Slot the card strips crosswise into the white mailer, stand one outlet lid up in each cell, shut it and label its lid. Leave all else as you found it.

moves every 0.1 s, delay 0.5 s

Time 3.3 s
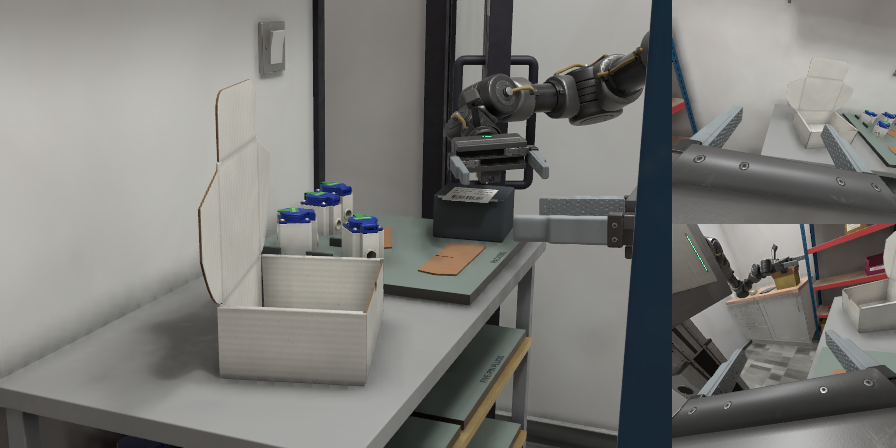C515 R566569592510515402401506491110e621549685 L544549445407507537537508592110e662566393

hold
R500498500 L500497500
R500491500e500492500 L500491500e500491500
R500483500e500483500 L500484500e501483501
R501477500e500477500 L501477500e500477500
R501473500e500476501 L501473500e498474497
R500475500e500477501 L500475500e498476498
R500478500e500478500 L499478500e499478500
R500479500e500479500 L500479500e500479500
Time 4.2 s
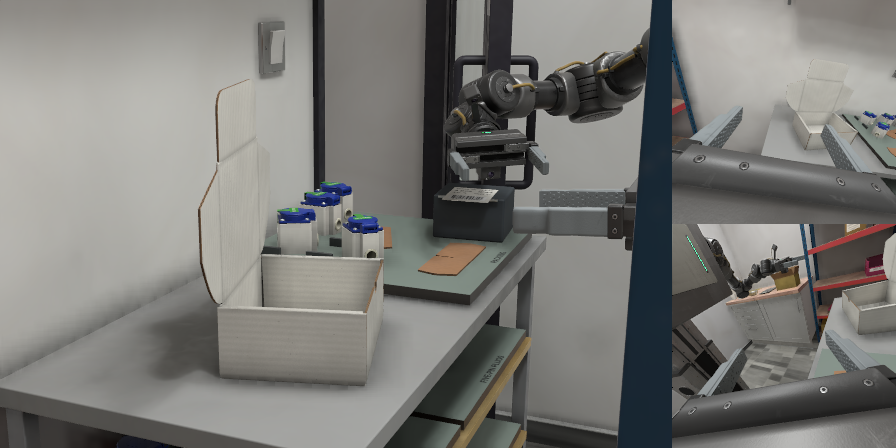C515 R566564592510515402401506491110e621545685 L544544445407507537537508592110e662562393

R500479500e500479500 L500479500e500479500
R500480500e500480500 L501480500e501480501
R500484500e500481499 L500484500e502483504
R500492500e500488499 L500492500e502491504
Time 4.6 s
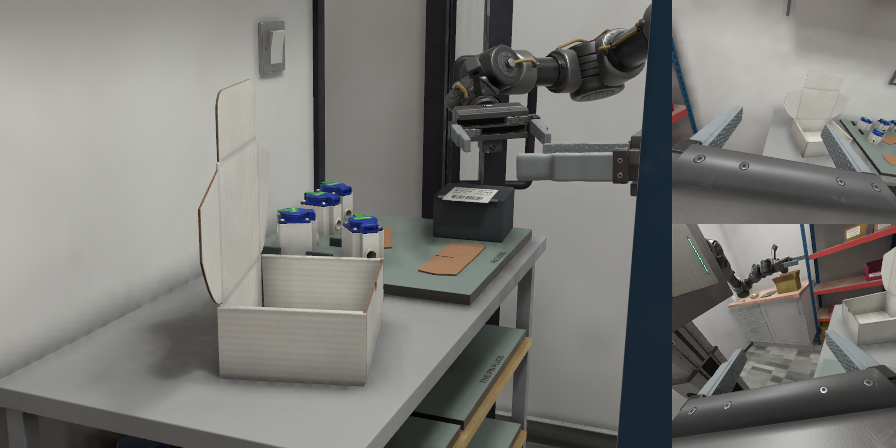C515 R566553592510515402401506491110e621535685 L544534445407507537537508592110e661552392

hold
hold
hold
hold
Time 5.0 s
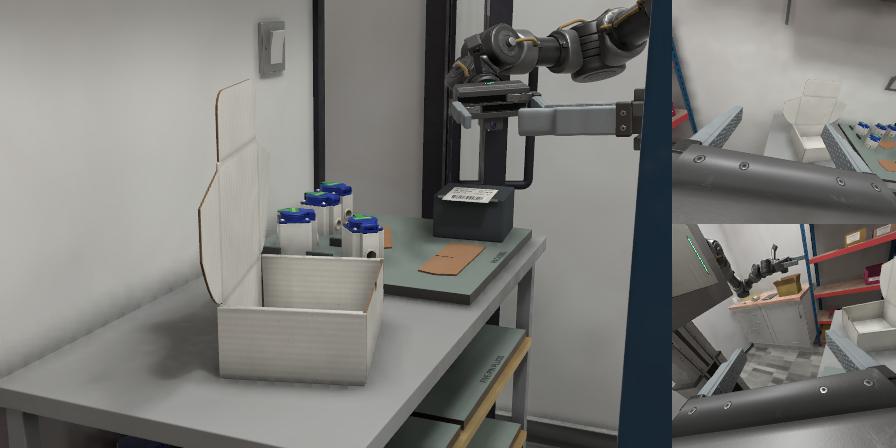C515 R566545592510515402401506491110e621527685 L544526445407507537537508592110e662543393

hold
B493500507
B479500520
R502499499 B463499535
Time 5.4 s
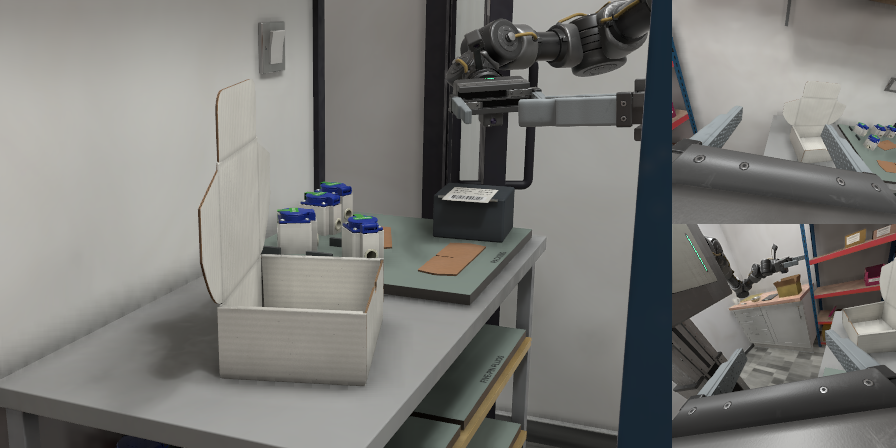C515 R566546592510515402401506491110e621526685 L544526445407507537537508592110e662543393

L508497498 B453498546
B450498548
L503499500 B453498544
B464499533
B479499519
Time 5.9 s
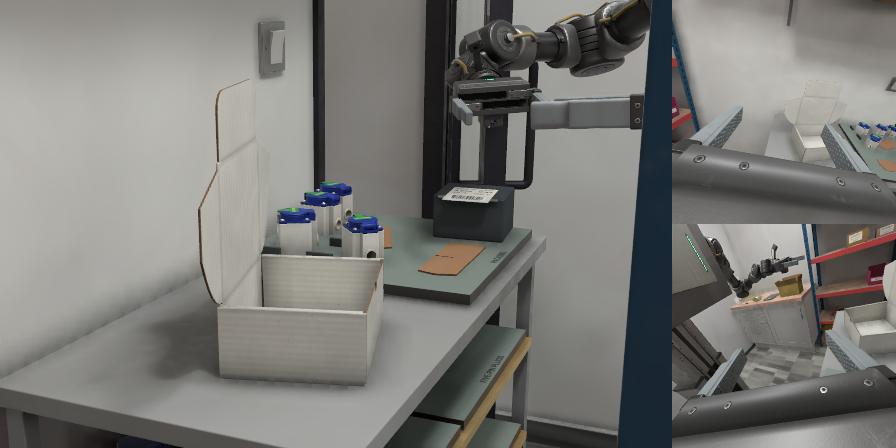C515 R567546588513515402401507487110e621526683 L551527441406508533534508594110e678543394

B496500509
R496501500 L494502500 B508500515
B515500531
R498500498 L498501498 B520501548
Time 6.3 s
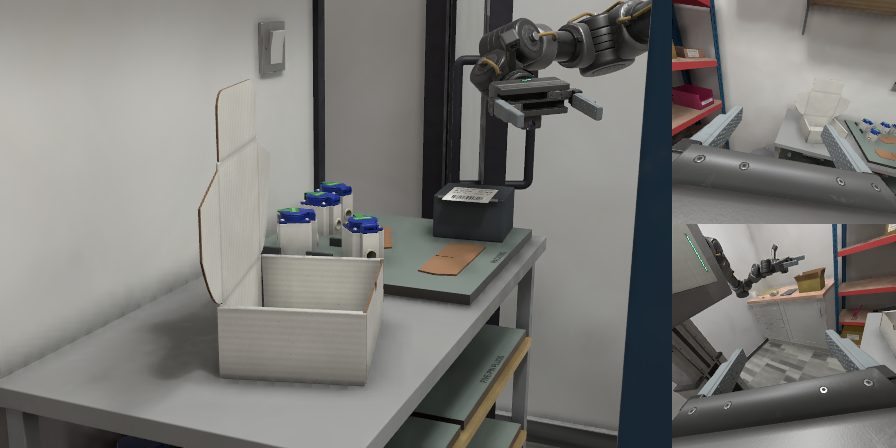C515 R586545575528515405404505473110e621526678 L592525427402506519520508598110e716542399

R500500497 L502500497 B525501560
B528501566
B530502568
B529502567
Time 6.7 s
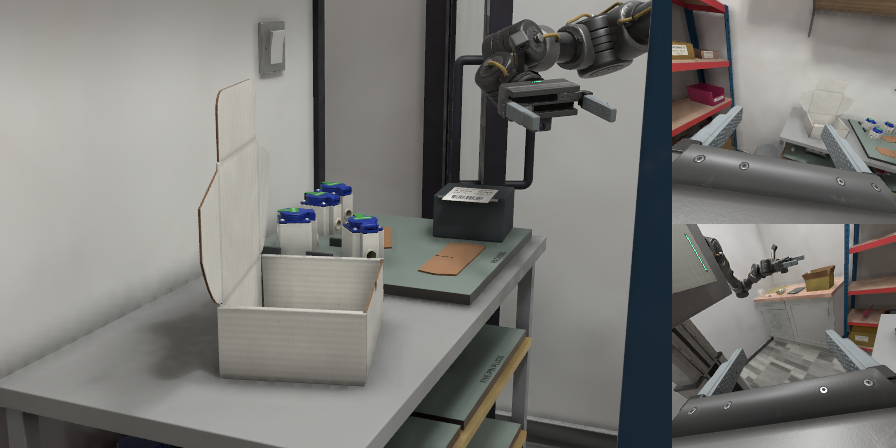C515 R581546570533515407405506468110e613526674 L595526422401507514514508599110e722543400

B525501559
B519501544
R503498502 B514500531
L502498503 B507500514
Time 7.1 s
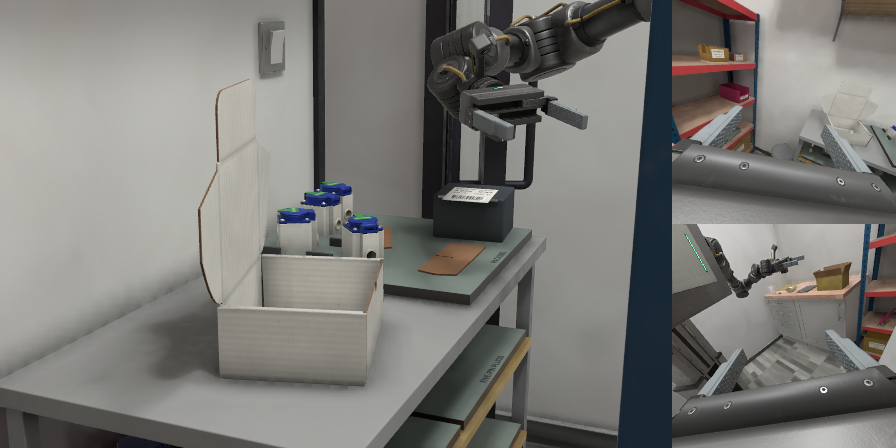C515 R568546549548515413412506453110e577526653 L606526405400507497498508600110e737542406

R501499503 L499499503 B503500498
R500500503 B503500483
B507500469
L498500500 B511500456
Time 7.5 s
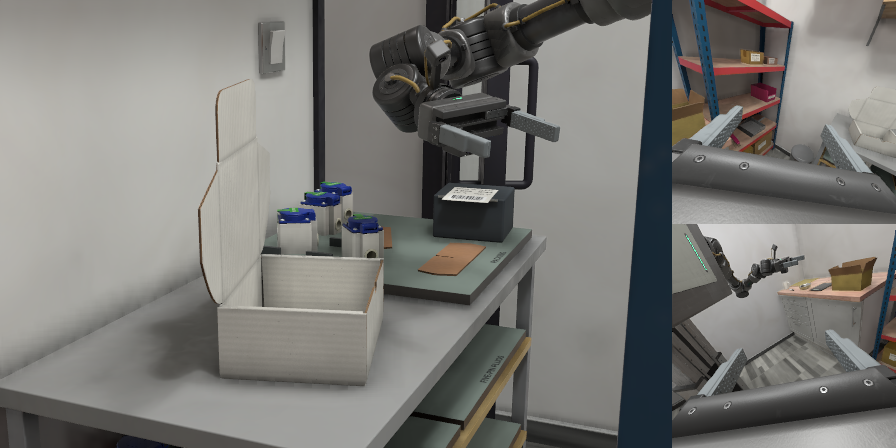C515 R558546525561515423421506439110e553526633 L619526390402507481482508598110e747542412

R498501500 B514499445
B516499437
L498500501 B518499432
R501499502 B519499427
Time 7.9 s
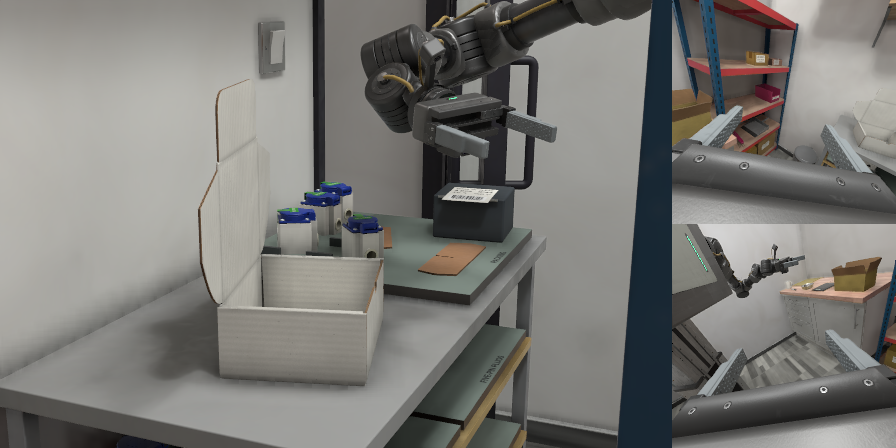C515 R557545527560515421420506440110e556526636 L615526390402507483483508598110e740543407

B518499426
B518499427
B518499431
B516499437
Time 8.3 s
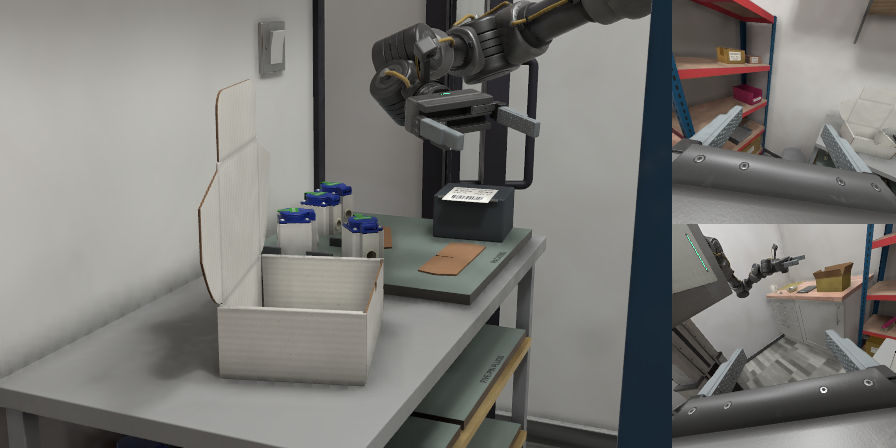C515 R552546545543515411410506457110e571525652 L581526400400507503503508600110e710543392

B513499447
L502499500 B511499456
R501499499 B508500470
L502500498 B504500484
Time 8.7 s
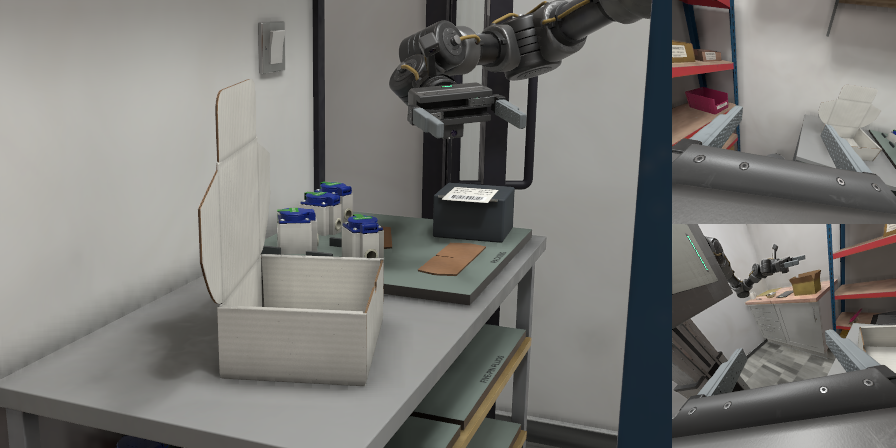C515 R551545567522515404403506478110e594525667 L548526419403507525525508596110e672543383

R500500498 L502500497
hold
hold
hold
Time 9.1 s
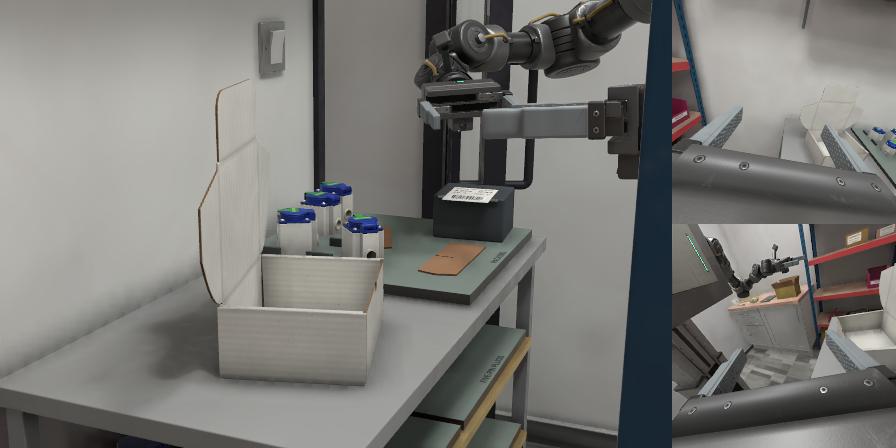C515 R553546580509515402401506492110e609525673 L530526434407507537538508592110e648543381

hold
R497501499502500499466
R494501496505501499500
R488501493509501498500
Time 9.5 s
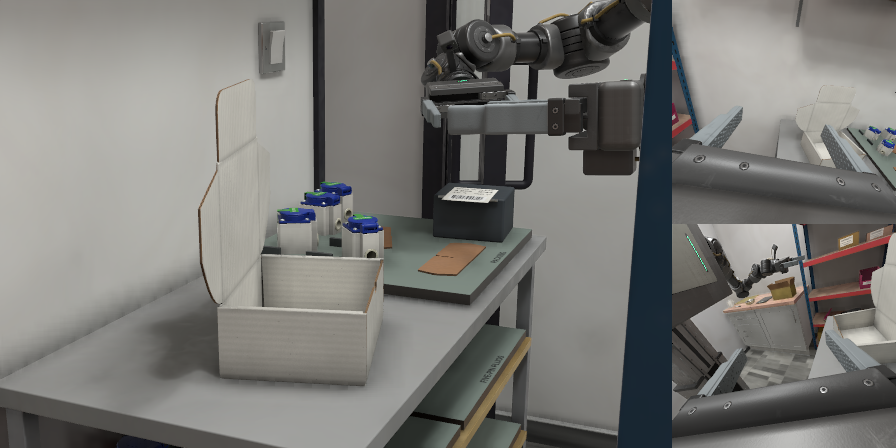C515 R554545580508515402400506493110e610526673 L529526434408507538539508592110e647543381

R482502491512501496500
R478504489515502495500
R476505488517502495500
R476504488518502495500
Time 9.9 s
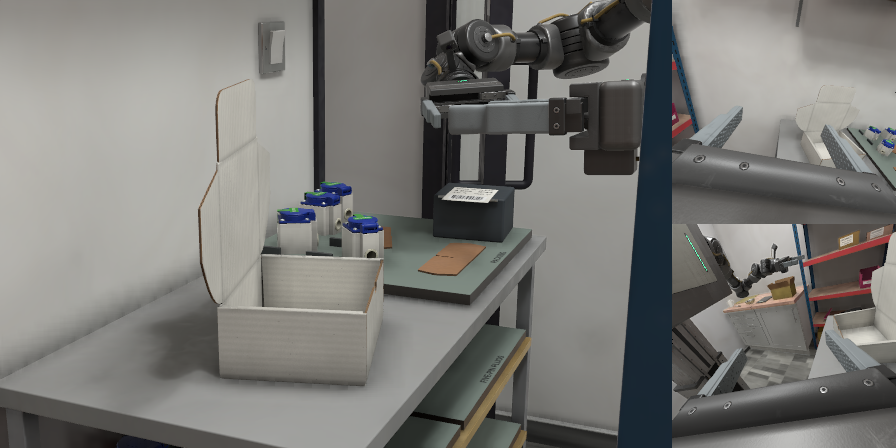C515 R553546580508517402400507493110e608526673 L529526434408507538539508592110e647543381

R476503488518502495500
R477503488517502496500e457487481
R477503489517502496500e458480481
R477503490518502495500e458475479
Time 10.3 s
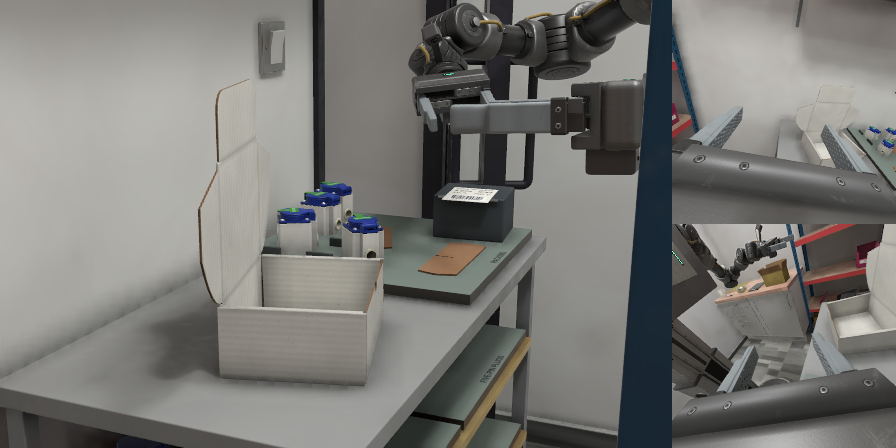C515 R544547575508537408401515498076e595526668 L529526434408507538539508592110e647543381

R478504491518502495500e461473478
R483507496518502496500e467473480
R490510502518503497500e476475485
R498515511518503498500e487478493
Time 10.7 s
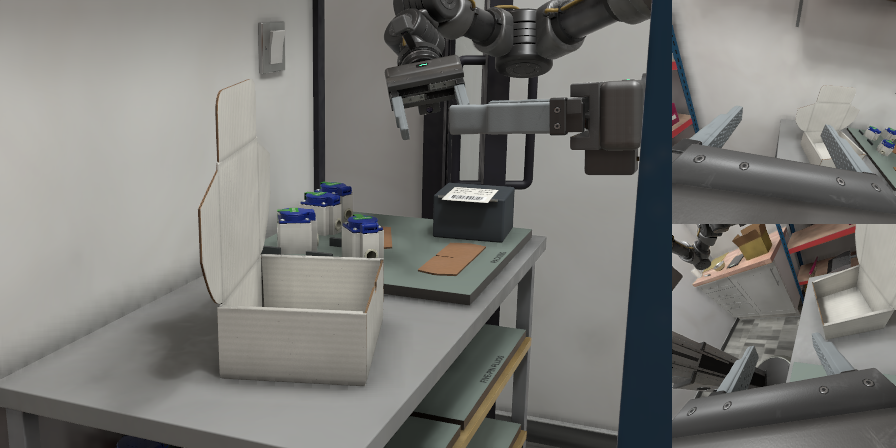C515 R533549570509559420402521505076e577521660 L529526434408507538539508592110e647543381

R506520519518503500500e495480500
R514526528518504501500e504480509
R520529533518505502500e509478514
R524531536517504502500e510480514
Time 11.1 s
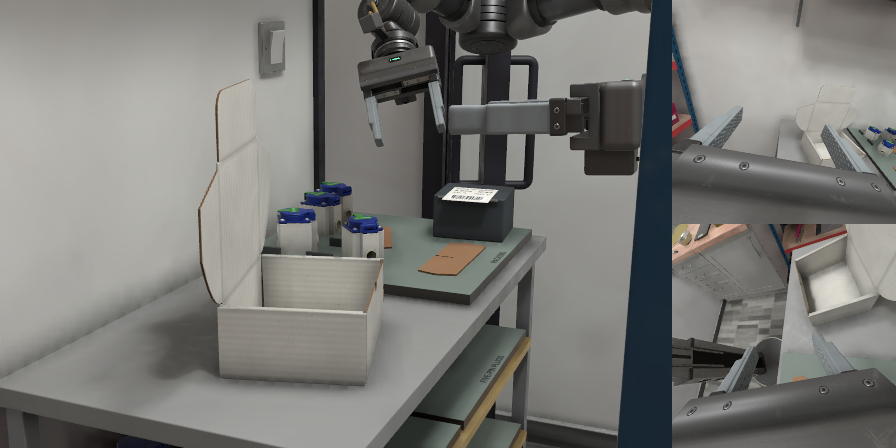C515 R526551568511575435404525513076e563510652 L529526434408507538539508592110e647543381

R526532537518504502500e510481512
R526532538518504502500e508483509
R525530537517504502500e504484505
R524528535516504502500e501486502
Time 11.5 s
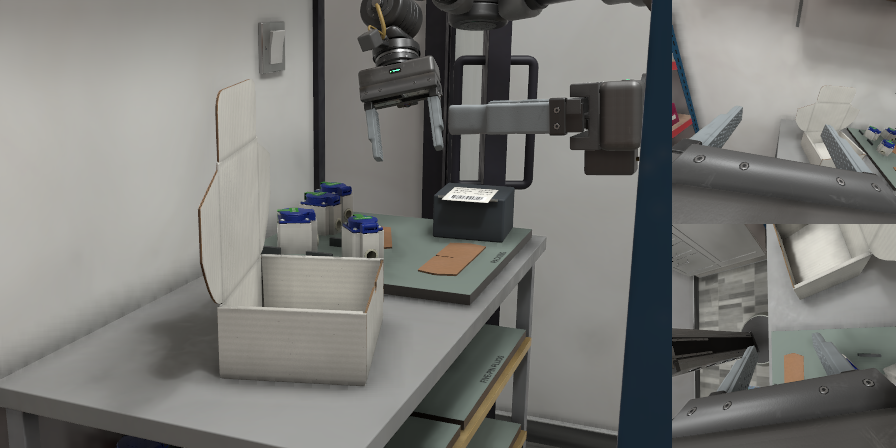C515 R531562579507591459405519526076e564501655 L529526434408507538539508592110e647543381

R521525532515504502500e498489499
R515518524511503501500e496491497
R510511514507501500500
R505506507
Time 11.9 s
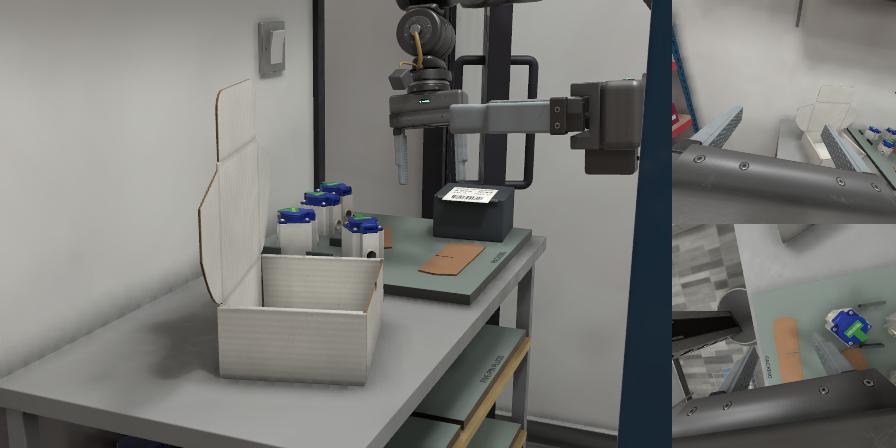C515 R542576595502598483407508535076e567494659 L529526434408507538539508592110e647543381

hold
hold
hold
hold
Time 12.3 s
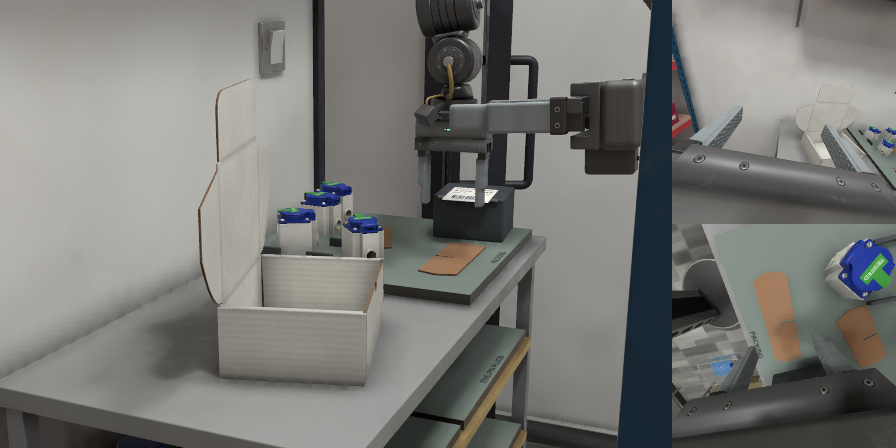C515 R548583605500600498408501540076e566490658 L529526434408507538539508592110e647543381

R500504499 L498502501500501499460
R501511499 L495505504501503497460
R501521500 L490510508501507494460
R501530499 L485514511501510491460
R501533499 L482516512502512489460
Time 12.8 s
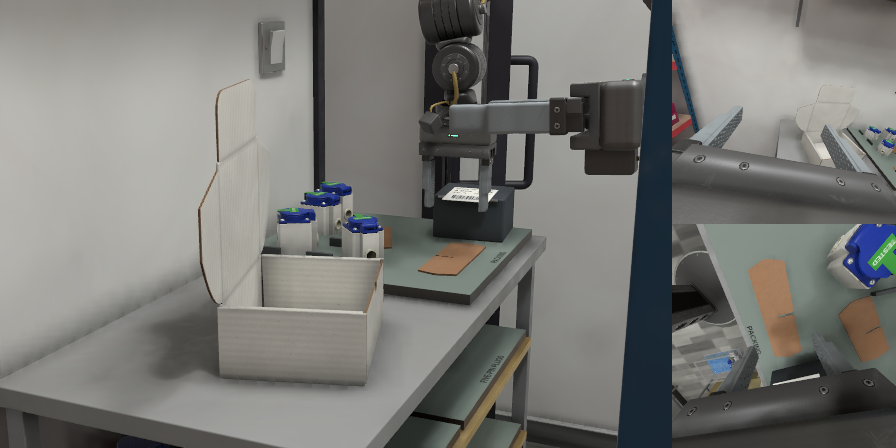C515 R549584606500600500408500539076e566491658 L529526434408507538539508592110e647543381

R502532499 L481518514502513488460
R501524500500501501500 L482518514502513488473
R501515500 L482518513502513488500
R500506500 L483518513502513488500
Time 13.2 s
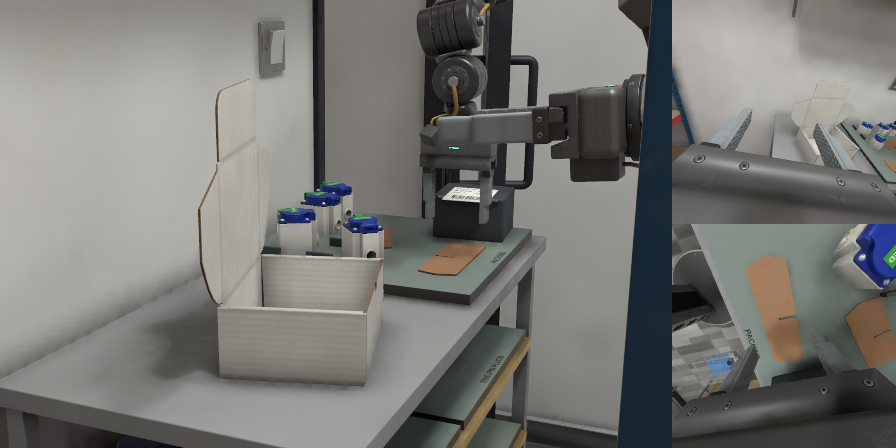C515 R549593605500600500408500540076e565496657 L526530437412514546547503588072e640538377

R500502500500500500480 L483518513502513488500
L482518513502513488500
R500499500 L482518513502513488500
R500494500 L482518514502513487500
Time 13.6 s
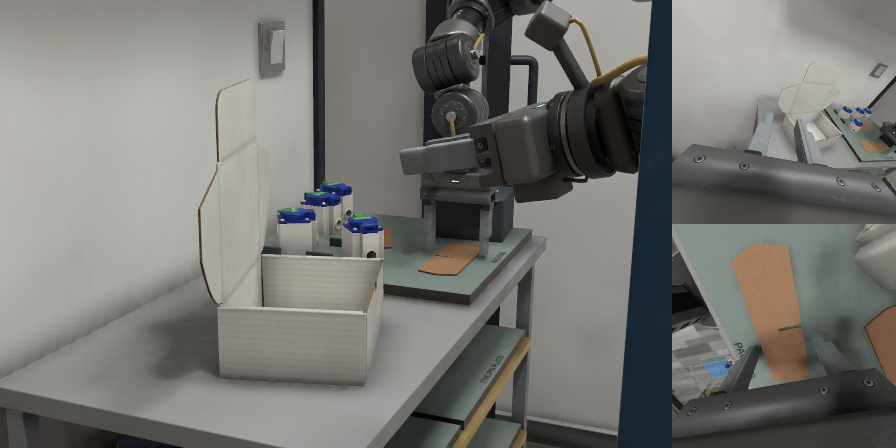C515 R550603605500600500408500540076e565503656 L516538443428527564564489576030e624531372

R500487500e498488500 L482517514501513487500
R500474500 L483516513501513488500
R499463498500499500495 L484516513502513488500
R496459491500496502500 L485516515502513488500
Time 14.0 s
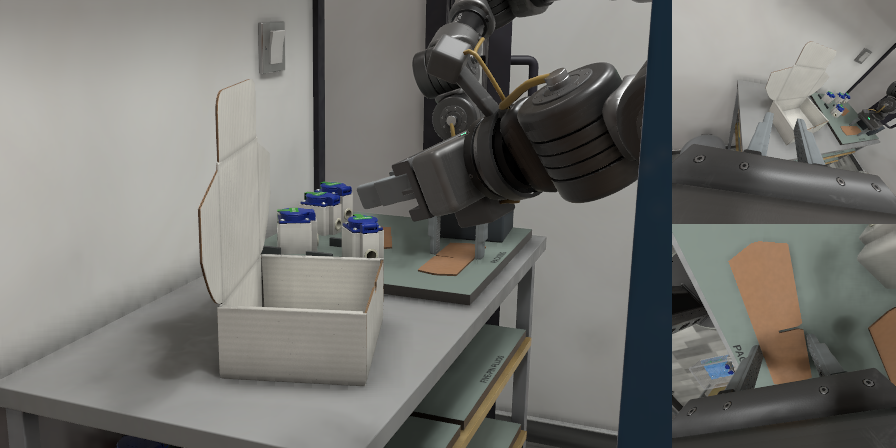C515 R550603605500600500408500540060e565504656 L509546449447536577574475562030e607531376

R491462483499492503500 L487515518501513488500e450484526
R487474475498488505500 L491513523500511487500e455479524
R484485469498486506500 L496511529499510486500e461478524
R483491465498485507500 L503510537498509485500e466481523
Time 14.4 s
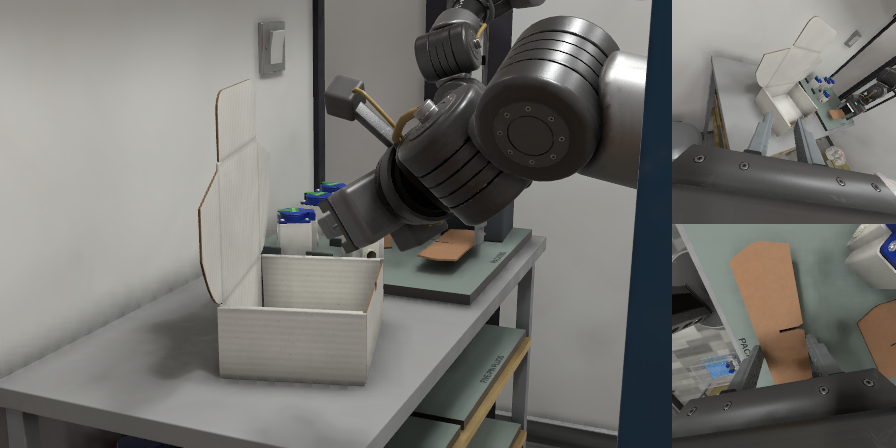C515 R550591604499600500408499539059e565496657 L502554455471541587579459546030e586531384

R483492464497484507500 L509508542497508484500e472486524
R483492464496484508500 L514506546496507484500e477492525
R483492464497484508500 L517504549496506484500e478495526
R483493465497485508500 L519503551496506484500e479497528
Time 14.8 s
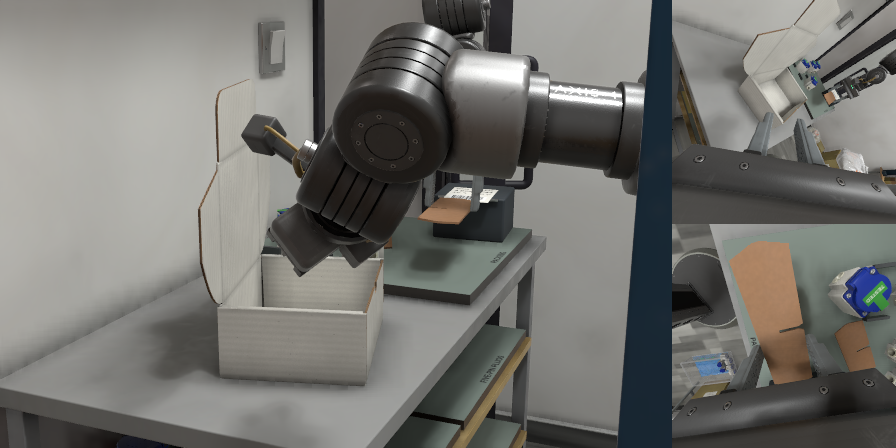C515 R545581595493600497403494525059e560490652 L499558464491543590577445534030e567523395

R483492464497485507500 L518503551496506484500e478495531
R483492464497484507500 L518503551496506484500e478495535
R483492464497484508500 L518503550496506484500e479496540
R483492464497484508500 L518503551496506484500e479494543
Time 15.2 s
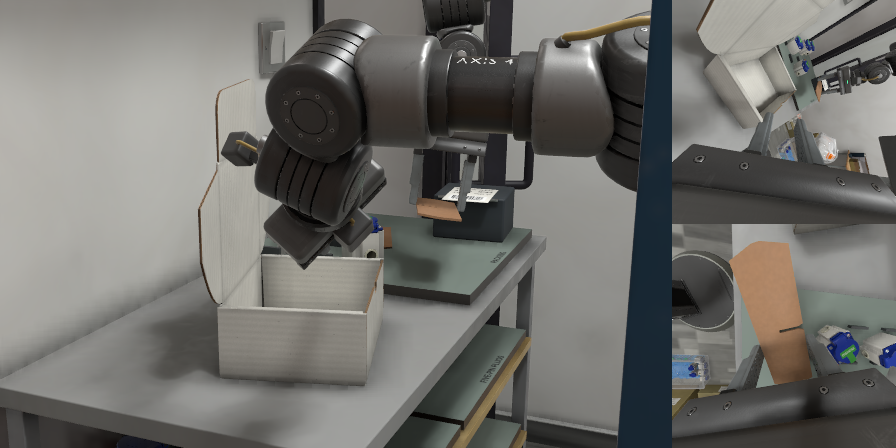C515 R536578578482598490402482500059e553489643 L505561486514547587563428529030e556519405

R484492465497485507500 L518502550496506485500
R485493468497486507500 L516501546497506486500
R487493471498487506500 L515501541497505487500e487494544
R491495479498491505500 L510501530498503490500e492494532
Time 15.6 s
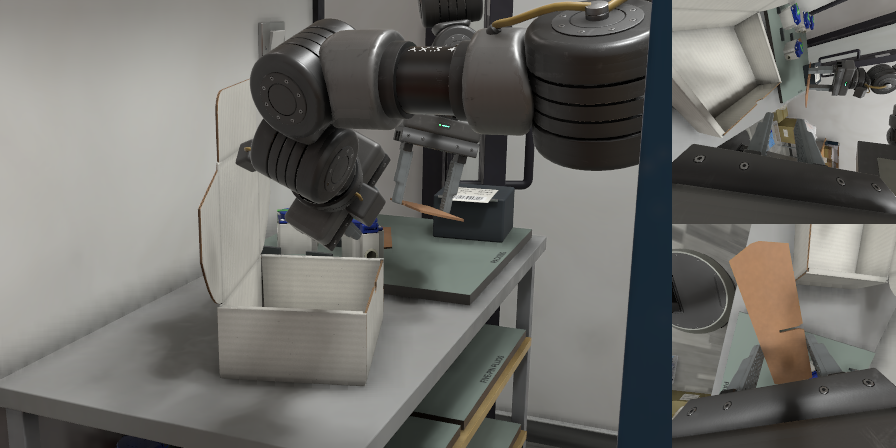C515 R530575564476595482406473481059e547489635 L512563504530547583549418528030e547517420

R494496486499495503500 L506501518499502494500
R498498493499497502500 L503500508
L502500502
R500500500500500500500
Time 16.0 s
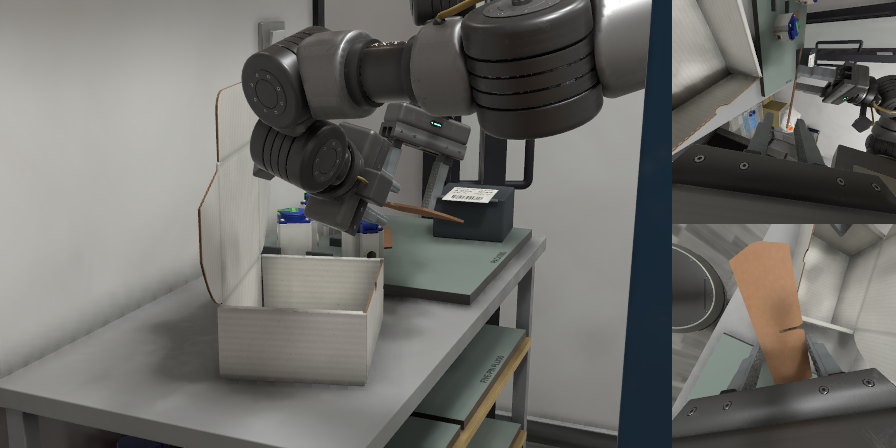C515 R523572550472592472416462461059e544490628 L519563526548542577532410530030e540515440

L500500500
hold
hold
L503502504
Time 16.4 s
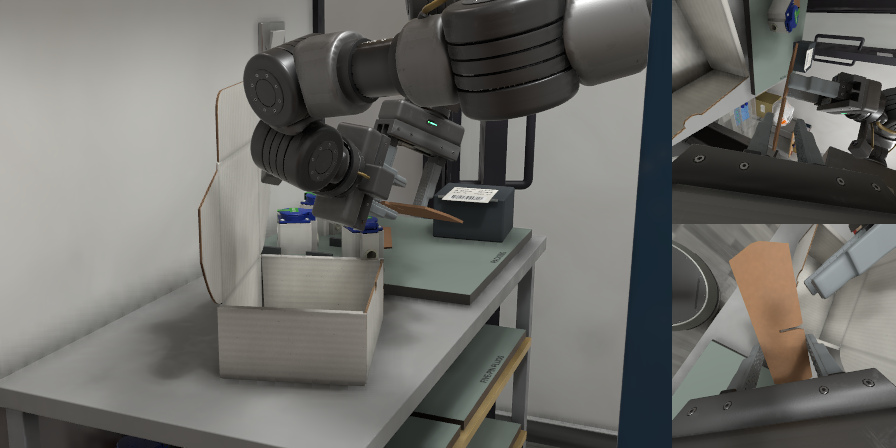C515 R522571547470591470418460459059e543490626 L520564529551541576529409530030e539514445

L506505510
L510509516
L513511520
L512509517501500500500
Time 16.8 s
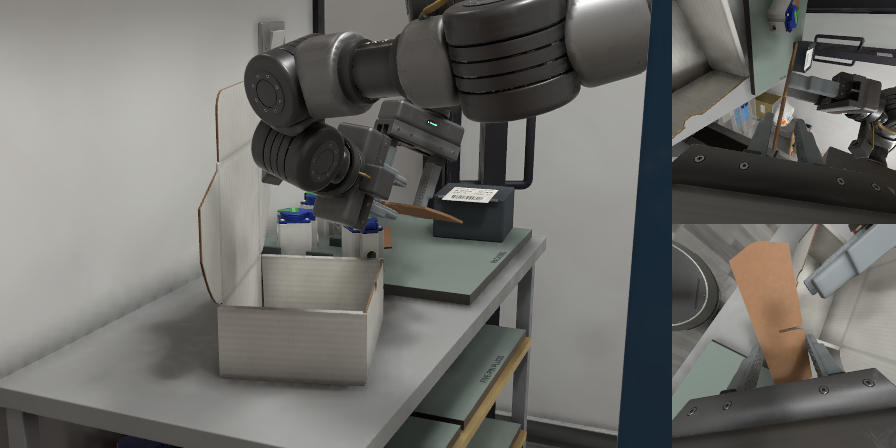C515 R522571547470591471418460459059e543490626 L520564529550541576529409530030e539514445

L508506512
L504503506
hold
L500500500
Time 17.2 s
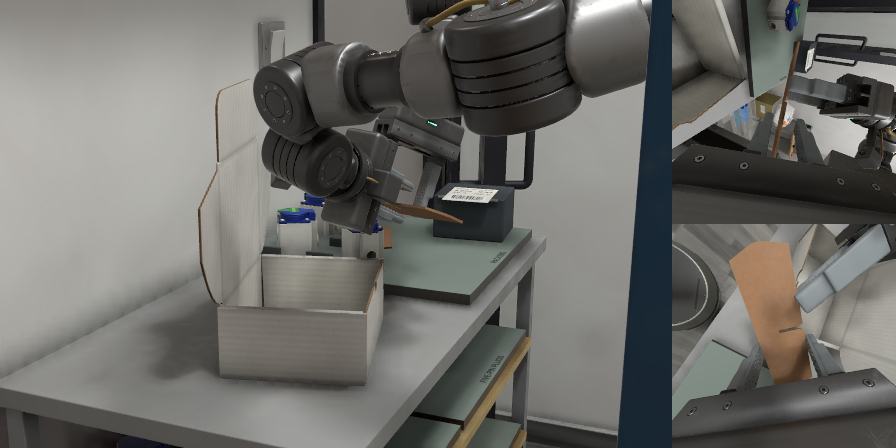C515 R522571547470591471418460459059e543490626 L525568536551541576529409529030e540518447

L500500500500500500470
hold
hold
hold
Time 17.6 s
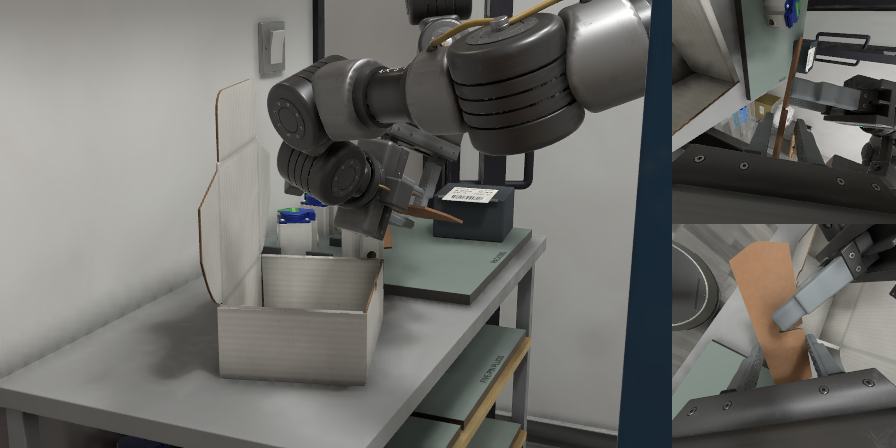C515 R522571547470591471418460459059e543490626 L526569539551540576529409529030e541521448

hold
hold
hold
hold
hold
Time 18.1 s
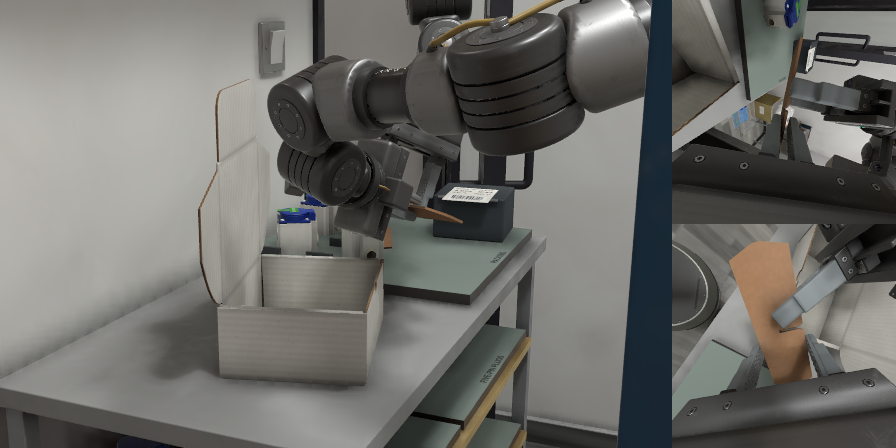C515 R522571547471591471418460459059e543490626 L526569539550541576529409529003e541521448

hold
hold
hold
R500501500500500500517
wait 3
R501497501
R503491503
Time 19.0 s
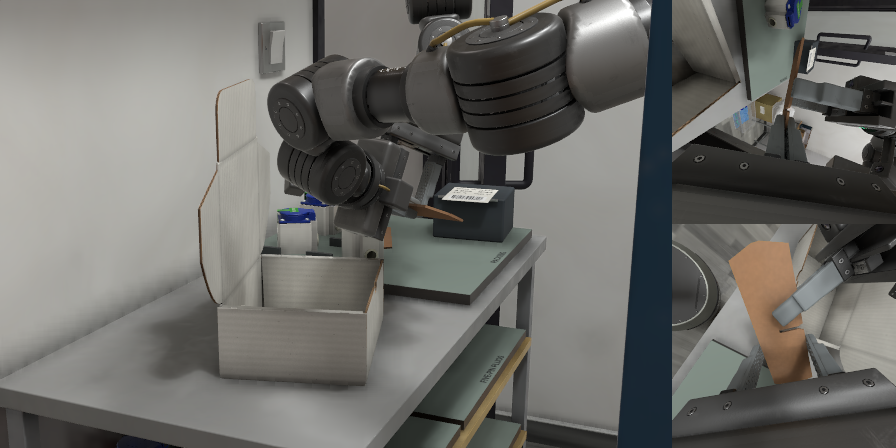C515 R522571547471591471418460459059e543490626 L526569539550541576529409529002e541521449

R506484507
R508477513500501499500 L501499500
R506481523499502498500
R502493534498504496500
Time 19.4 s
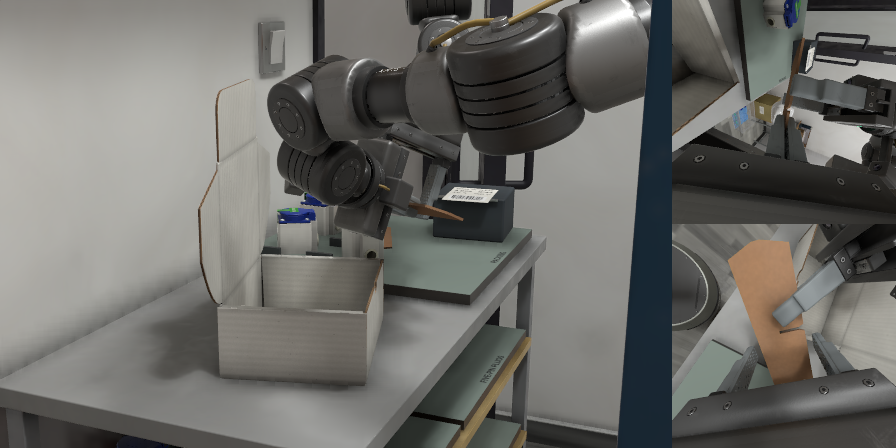C515 R522571547471591471418460459076e543490626 L526569539551540576529409529002e541521449

R499506544498506494500e525502541
R496512550498507493500
R495513553497507492500
R496513552497507492500
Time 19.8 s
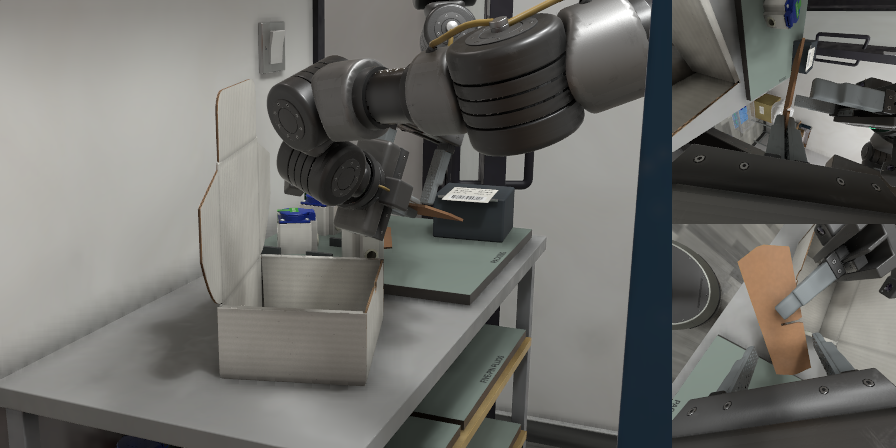C515 R524563553471591471417461460076e546484632 L526568538551540576529409529002e541521448

R497514552498507492500
R497514552498507492500
R496514553498508492500
R496513552497508493500
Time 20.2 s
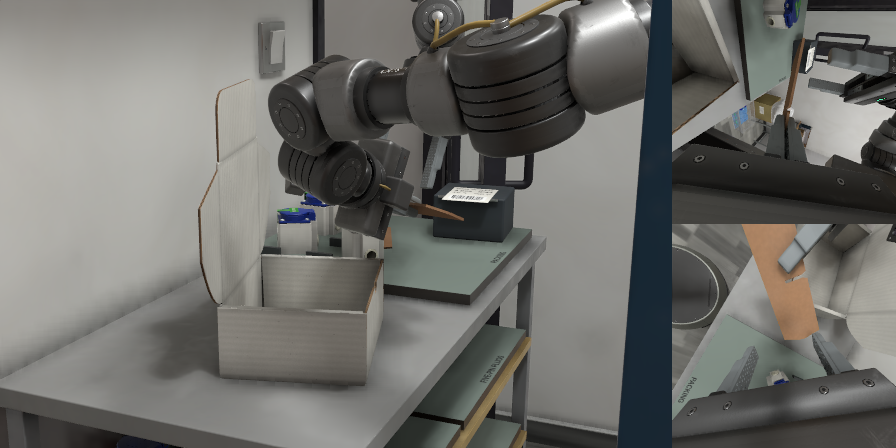C515 R523567573478593470410468470076e558487650 L526569539551540576529409529002e541521448

R495513552497507493500e519501515
R496513552498507492500
R496513552498507492500
R496514552498508493500
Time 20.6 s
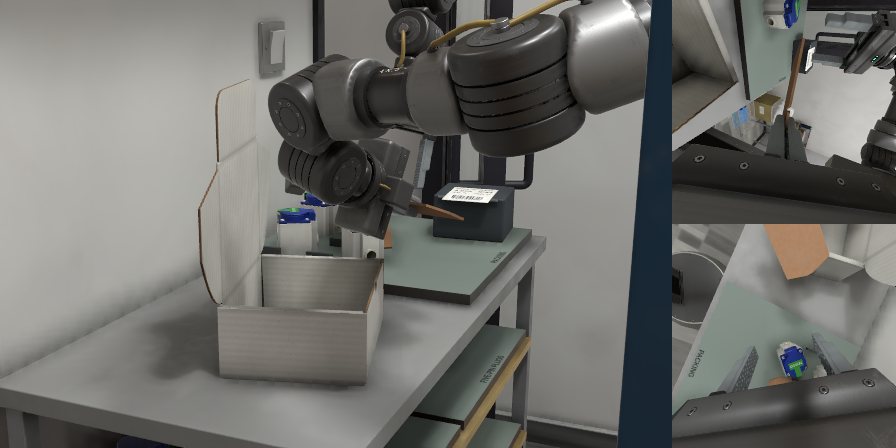C515 R522572593484594468405477479076e570490662 L526569539551540576529409529002e541521448

R496513549498508493500
R496512547498507493500
R497509537499505495500
R498506525500503496500
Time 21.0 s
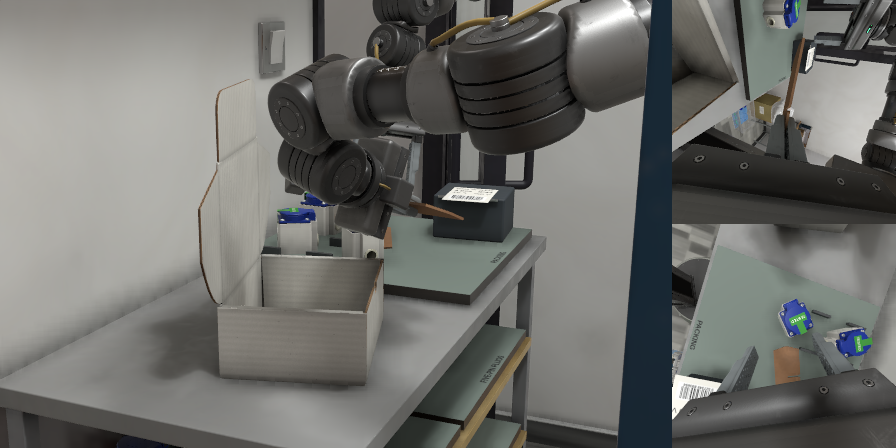C515 R520578618493593465401489492076e577491667 L527569539551540576529409529002e541521448

R499503513500502498500
R499501505
hold
hold
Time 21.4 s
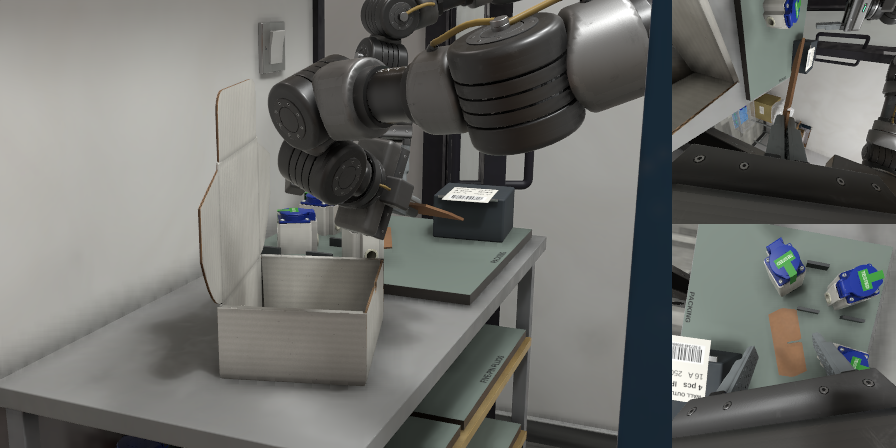C515 R518583637498593463400498502076e577493666 L526569539551540576529409529002e541521448

L500500500
hold
hold
hold
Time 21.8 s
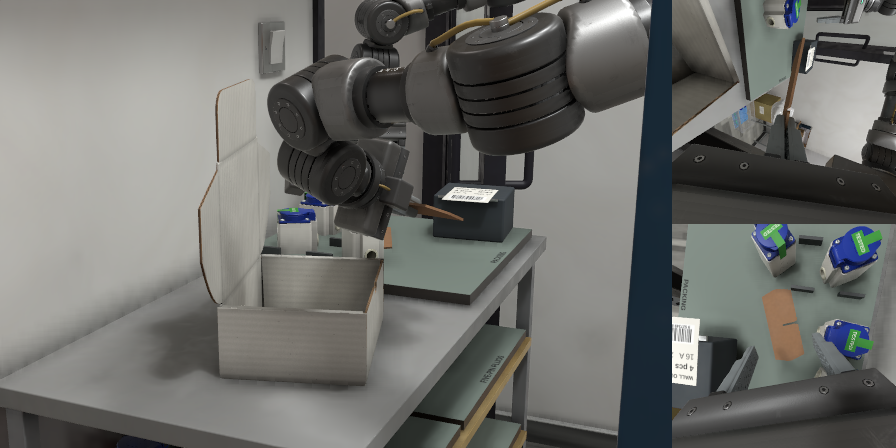C515 R518584641499593462400500504076e576494666 L526569539551540576529409529002e541521448

R500504499 L501499497500500502500
R500510498 L502498494499500505500
R500521496 L503497489499500510500
R500529494 L504495485499501513500
R500533492 L504494480498501516500
R500530492 L505494479498501518500
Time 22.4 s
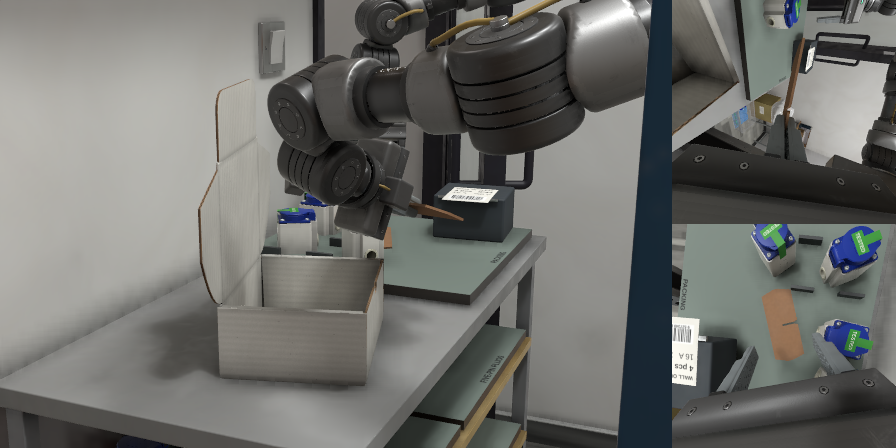C515 R518585640499593463400500504076e576494666 L526568538550541576530409529002e541521448

R500522494 L505494478499501518500
R501513496 L505494479499501518500
R500506497 L504493479498501518500
R500502499500500500479 L505493478498501518500
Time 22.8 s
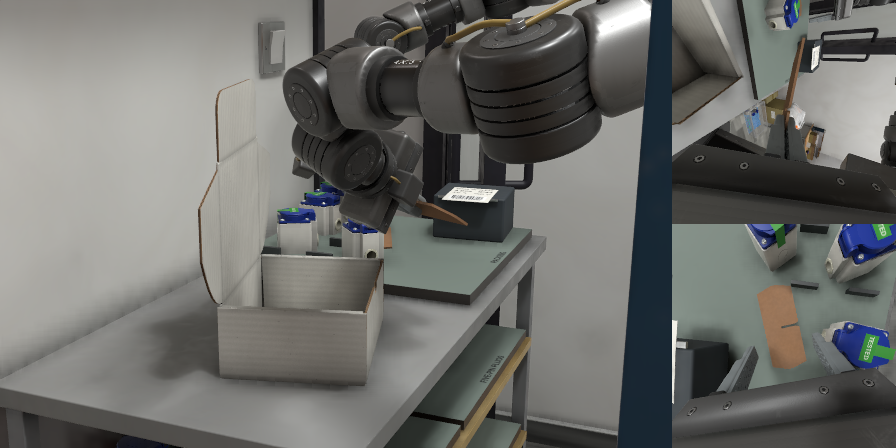C515 R518596638499593463400500504076e573500663 L528567532542551575546417531002e543521436

L504493478498501518500
R500499500 L503494479498501518500
R500494500 L503493479498501518500
R500486500 L504492478498501518500
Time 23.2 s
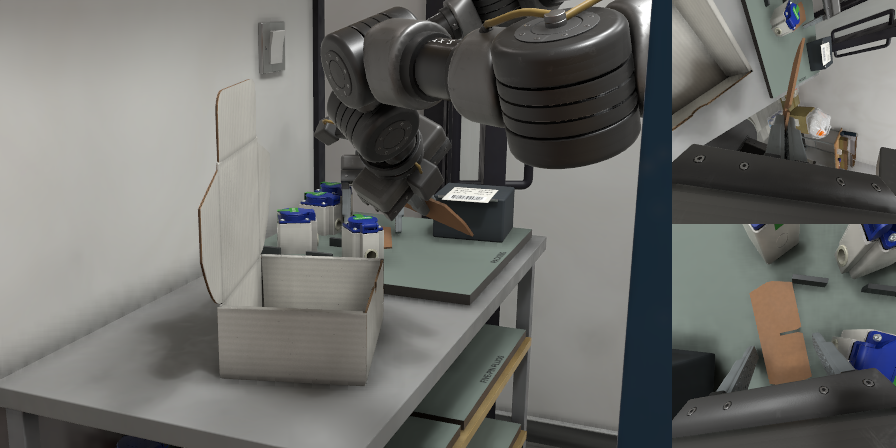C515 R518603636499593463400500504076e572504661 L530564522526564573570436532002e547518422

R501471500 L504492478498501518500
R501459497499501499495 L505492478499501518500
R500452491498503497500 L504493480499501517500
R500450482496505494500 L503493482499501515500
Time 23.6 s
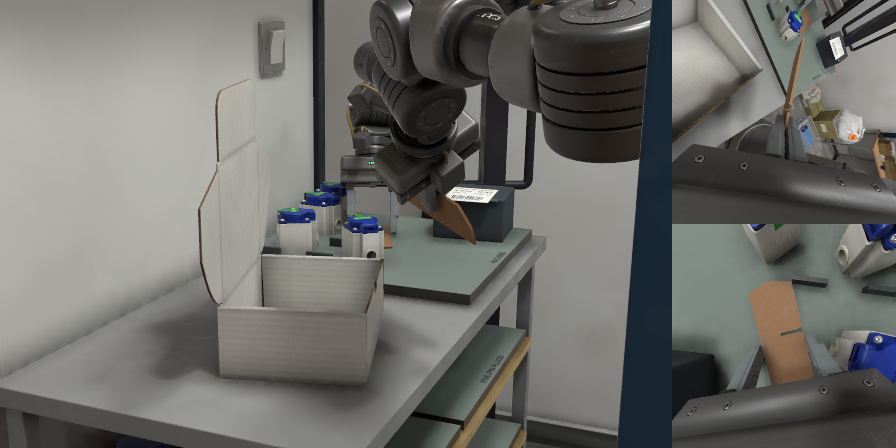C515 R517601636499593463400500504059e572504662 L531561513509570571584457532002e552515410

R500455474495508491500 L502495487499501511500
R499461468493510488500 L501497492499501507500
R498463465492511487500
R499465465492511487500e488487492 L500500499
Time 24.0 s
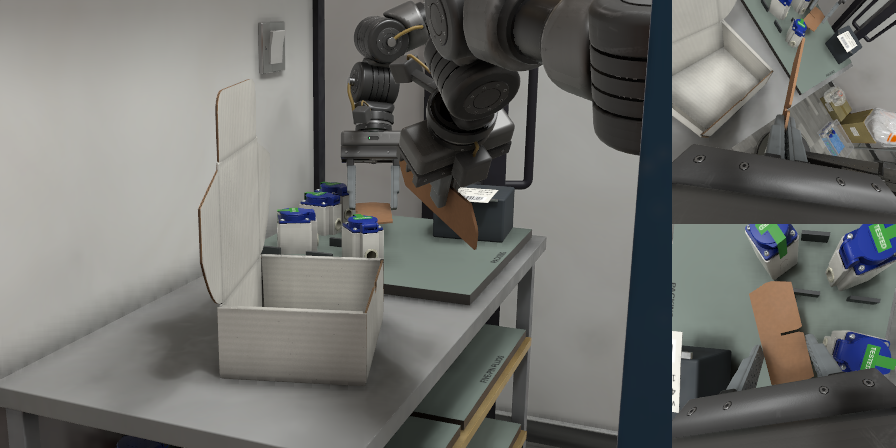C515 R518584634500592461400503507059e575496665 L533558504491572569593481532002e559513400

R499465464492511487500e490484492
R500464464492512487500e492486493
R500464465493512488500e495491495
R499465464493511488500
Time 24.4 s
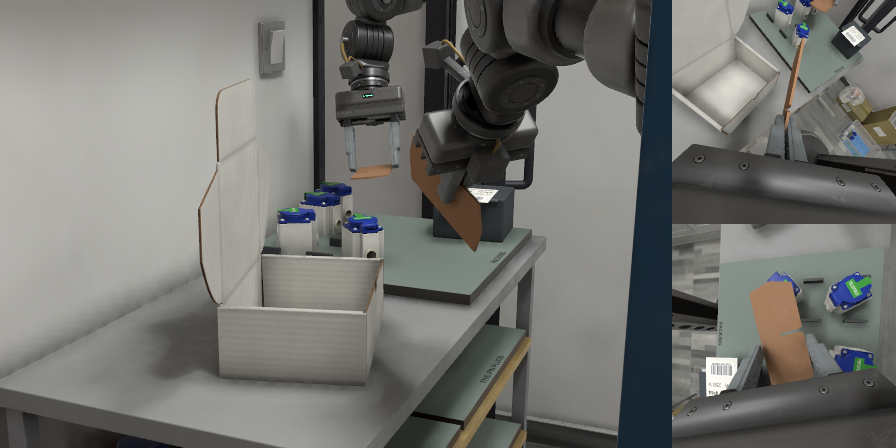C515 R517569622507588453403518518059e572490663 L533557501485571568594490531002e562512395

R501471463492511488500
R501472460492512488500 L499499501500499501500
R503477458492512488500
R506480455492512488500 L501500500500500500500
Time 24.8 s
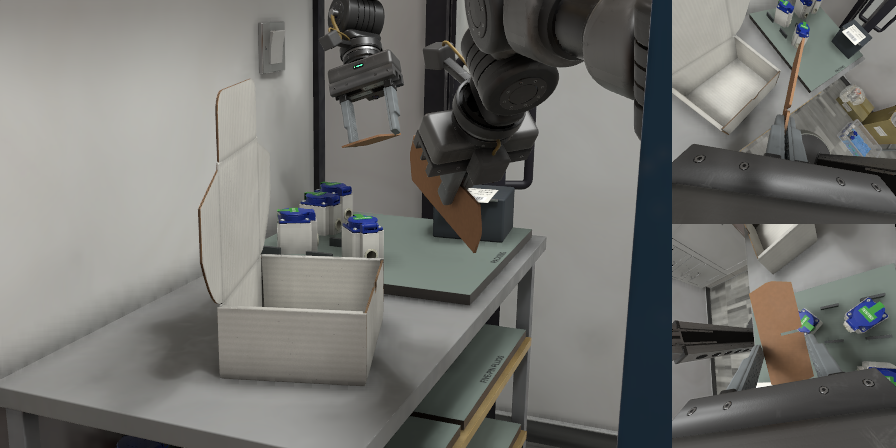C515 R517553607513580442413538532059e569484660 L533556501485571568594490531002e562512395

R508485452492512488500
R509489449492512489500
R509491448491512489500
R509491448491512488500
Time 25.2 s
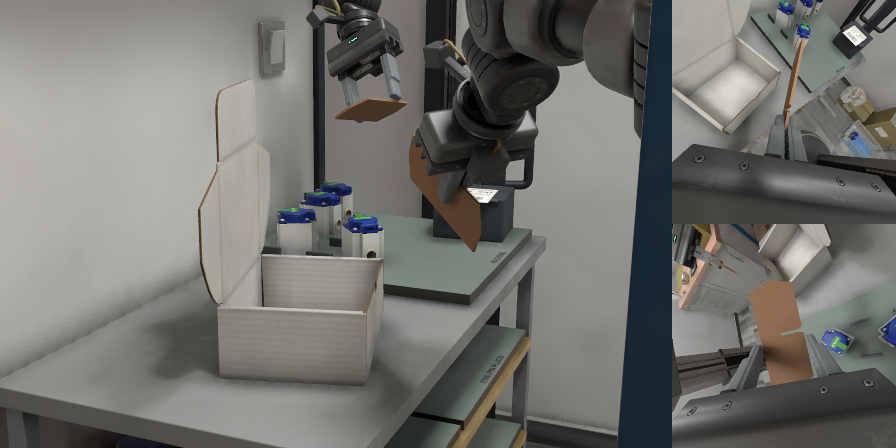C515 R517542590516571431427556540059e567485658 L533557501484571568594490532002e562513395

R510492448492513488500
R510492448492513489500
R509492448492512489500
R509492449492512489500
